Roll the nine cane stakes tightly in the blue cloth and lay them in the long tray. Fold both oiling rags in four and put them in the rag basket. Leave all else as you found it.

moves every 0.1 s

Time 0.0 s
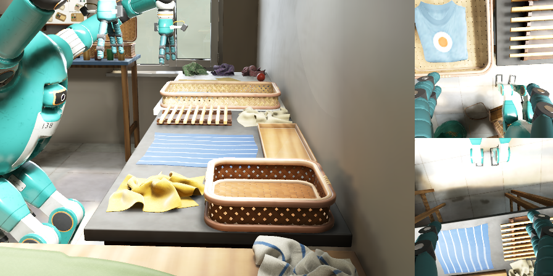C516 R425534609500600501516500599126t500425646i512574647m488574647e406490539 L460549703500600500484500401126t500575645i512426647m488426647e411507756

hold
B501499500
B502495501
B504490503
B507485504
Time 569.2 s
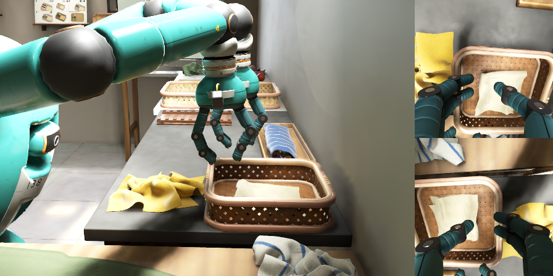C516 R502566460506600500400506505029t500476645i512523647m488523647e455516400 L514565488506600500600494499029t500524646i512477647m488477647e470503550

R455497512500500502500e491492491 L492498517500496502500
R455499516500500503500e495492497 L490500516500496502500
R457502521 L488502515500495502500
R460504525501500502500 L487504515500495502500
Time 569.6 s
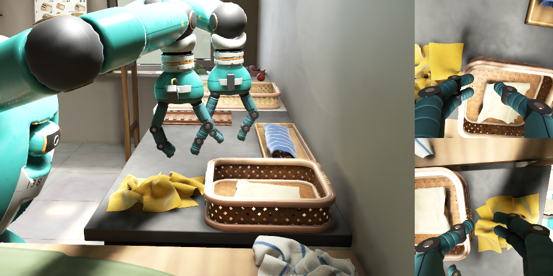C516 R483565468503600500400503505029t500476645i512523647m488523647e453513399 L509565495503600500600497505029t500524646i512477647m488477647e470501559

R461507527501500503500 L485506515500496502500
R464509530 L484508513500496502500
R468511533 L484510511500495502500
R475513536500500501500e516497532 L484512509500495501500e497496512
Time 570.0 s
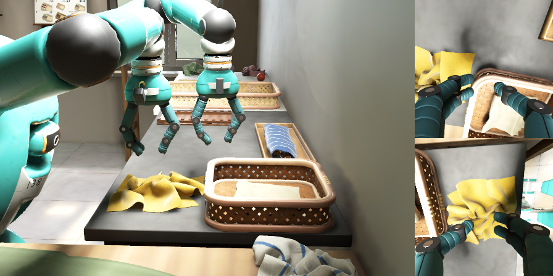C516 R467569481501600500400501505029t500476645i512523647m488523647e458513406 L502568501500600500599500512029t500524646i512477647m488477647e469500566

R480515539 L484514507500496500500
R483515539 L484514505500496500500
R485515537 L486514505500496501500
R489512528 L489511504500497501500
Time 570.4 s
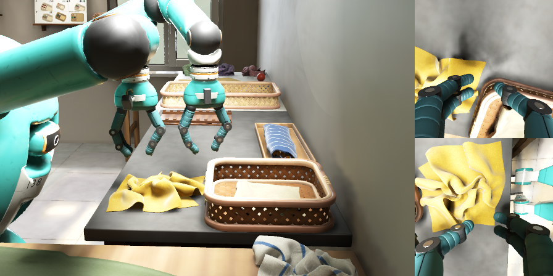C516 R459575498500600500400500505029t500476645i512523647m488523647e465513423 L496575504500600500598500519029t500524646i512477647m488477647e469499570

R493507518 L493507502500498500500
R497503508
R499501502 L499500500
L500500500
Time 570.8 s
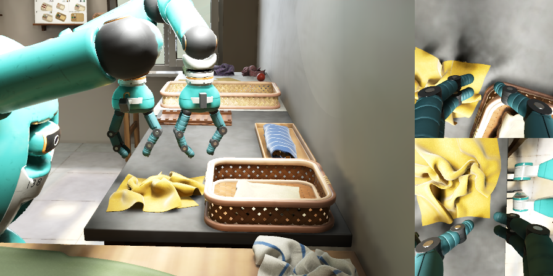C516 R457577502500600500400500505029t500476645i512523647m488523647e467514428 L494576504500600500598500520029t500524646i512477647m488477647e469499571

hold
R500501500 L500501500
R501504500 L499504500
R501509500e501503500 L498509500500501501500
R501515500e502506500 L497515501500502501500
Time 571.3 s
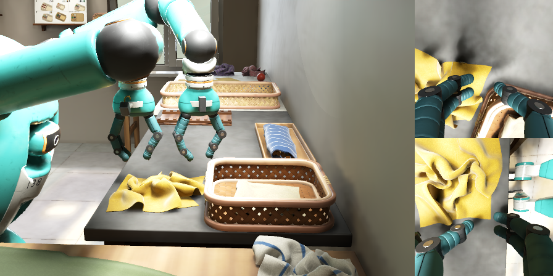C516 R457580503500600500400500505029t500476645i512523647m488523647e467515428 L493579504499600500598501519029t500524646i512477647m488477647e469500571

R501520500e502507502 L496519501499502501500
R501520500e503511501 L496519500499502502500
R500518500e503512502 L497518501
R500515501e502507502 L499514500
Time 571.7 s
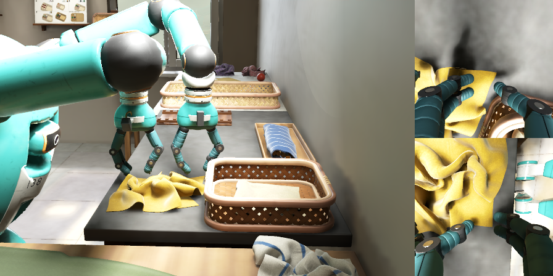C516 R457588503500600500400500505029t500476645i512523647m488523647e469519429 L492587505497600500598503517029t500524646i512477647m488477647e471504571

R500513500e501505502 L499512500
R501509500e501506501 L499509500e501502498
R501506500 L500507500e501500498
R500505500 L500505499
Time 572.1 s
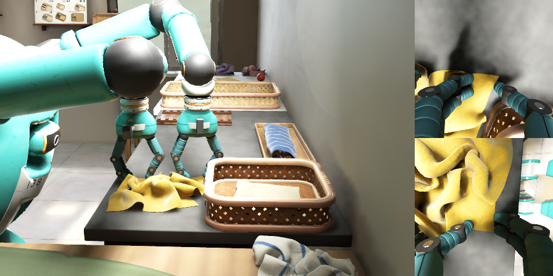C516 R458592503500600501400500505029t500476645i512523647m488523647e469521429 L491591505497600500598503517029t500524646i512477647m488477647e471505570

R499506500 L500506500
R500505500 L500503500
L500504500
R500505500
Ri500501500
Ri500501501m500501501 Lt500501500
hold
Lt500499500
Rt500503500i500498500m500498500 L501504500t500496499i500503499m500503499
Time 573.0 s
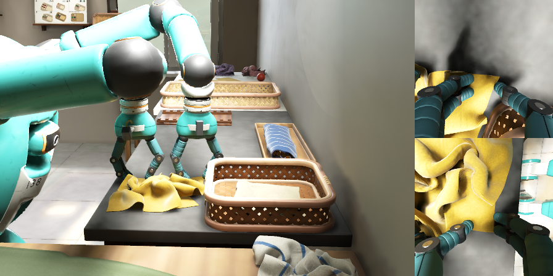C516 R458592503500600501400500505029t500476645i512522646m488522646e469522429 L491591504498600500598502517029t500524645i512477646m488478647e472506570

R499505500t500508498i500495499m500495499 L502504500t500491498i500506499m500507499
R498505500t500513496i500491497m500491497 L502503501t500486496i500510498m500511497
R498505500t500512496i500490497m500490497 L502503501t500485495i500512497m500512496
R499504499t500513496i500489497m500489497 L503502501t500488495i500511497m500511496
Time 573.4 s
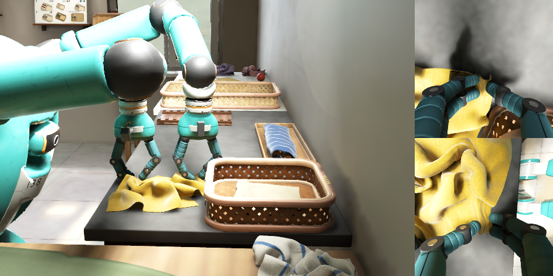C516 R457593503500600501400500505009t500488641i512514644m488514644e469522430 L492592504497600500598503517004t500509641i512487644m488489643e472506570

R498502499t500509497i500491498m500491498 L503501501t500492497i500509498m500508498
Rt500507498i500493499m500493499 Lt500496500m500504500
R498501500t500505499i500494499m500494499 L502500501t500496500m500504500
R498501500
